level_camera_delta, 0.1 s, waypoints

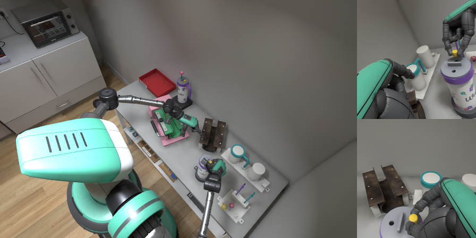R 183 1023 453, -29 78 55, 87 -3 50, 2, tips 16 34 124, 17 59 126, 7 45 63, -10 43 56, -22 41 51. L 89 986 599, 18 94 -29, -95 24 18, 65, tips 15 8 124, 15 -102 125, 6 -44 74, -10 -40 66, -22 -39 60. Base. Camera 1265, 1 81 59, 100 -1 0

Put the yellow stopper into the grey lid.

R498514506502500498498t501510497i500492497m500499500r500499500l500500501 L500499500500499500499t500499500i500500501m500500500r500500499l500500500 B500501500
